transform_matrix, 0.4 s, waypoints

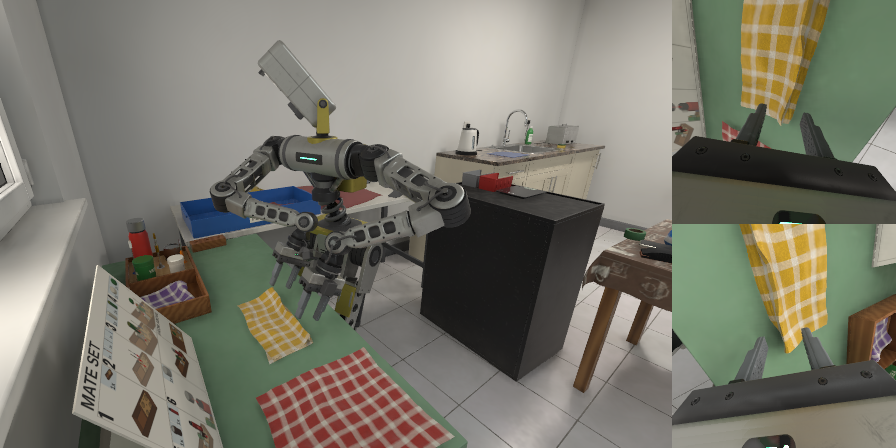R 312 53 61, 44 -16 -88, 83 -30 47, 48. L 377 230 61, 44 -16 -89, -83 30 -46, 48. Base. Camera 902 746 592, -73 -58 -35, -62 78 -1
right matrix: 0.336 0.833 0.439 0.312 0.942 -0.297 -0.157 0.053 -0.001 0.466 -0.885 0.061; gripper: 0.048
left matrix: -0.339 -0.833 0.437 0.377 -0.941 0.299 -0.160 0.230 0.003 -0.465 -0.885 0.061; gripper: 0.048
base: 0.000 0.000 0.000

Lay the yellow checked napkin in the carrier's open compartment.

right matrix: 0.337 0.859 0.385 0.309 0.941 -0.310 -0.134 0.054 0.004 0.408 -0.913 0.081
left matrix: -0.339 -0.859 0.383 0.375 -0.941 0.309 -0.138 0.231 0.000 -0.407 -0.913 0.081
